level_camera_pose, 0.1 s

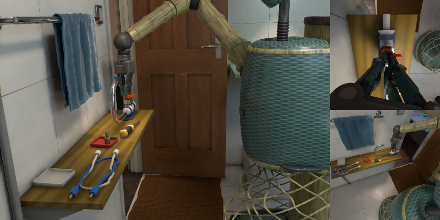R -198 329 1515, 0 100 -1, 92 0 -40, 7. Base. Camera 457, -1 27 96, 100 4 0
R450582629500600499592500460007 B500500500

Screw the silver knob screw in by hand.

R449582630500600500562500422000
